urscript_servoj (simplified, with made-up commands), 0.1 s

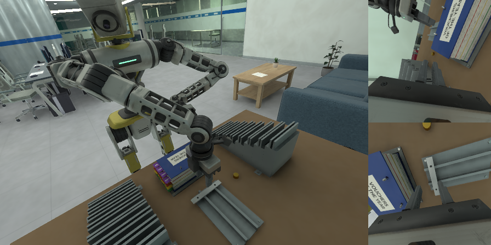R joints 93 -11 -141 43 -42 61 -49, 539 12 84, -4 3 -100, 100 -4 -4, 40. L joints 48 52 -116 135 -44 -85 -158, 353 143 117, 93 -15 -32, -34 -8 -94, 12. Torso joints 465. Base. Camera 823 -216 544, -71 45 -54, 59 80 -11
right: servoj([1.6291, -0.1999, -2.4591, 0.7422, -0.7353, 1.0686, -0.8589])
right: rq_move(162)
left: servoj([0.8435, 0.9021, -2.0165, 2.3516, -0.7672, -1.4855, -2.7508])
left: rq_move(226)
set_torso([0.465])
set_base([0.000, 0.000, 0.0000])

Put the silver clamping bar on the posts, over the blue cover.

right: servoj([1.5368, -0.2331, -2.4362, 0.6123, -0.8185, 1.0913, -0.8782])
left: servoj([0.9424, 0.9793, -1.9778, 2.4036, -0.5687, -1.2985, -2.7276])
left: rq_move(223)
